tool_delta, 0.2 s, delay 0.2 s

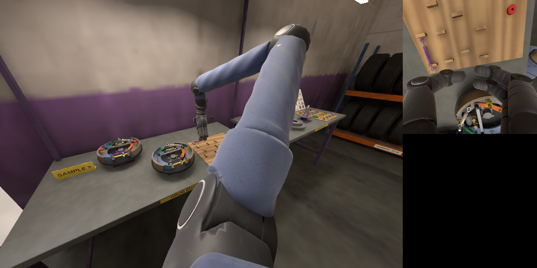R -2 453 821, 0 100 -1, 28 -1 -96, 14, tips 0 -19 158, 15 18 160, -15 18 160. Base. Head -76 27. Camera 577, 0 46 89, 100 0 0

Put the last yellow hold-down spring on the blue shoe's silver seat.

R603440520501501483500t500500500i500500500m500500500 B500500500
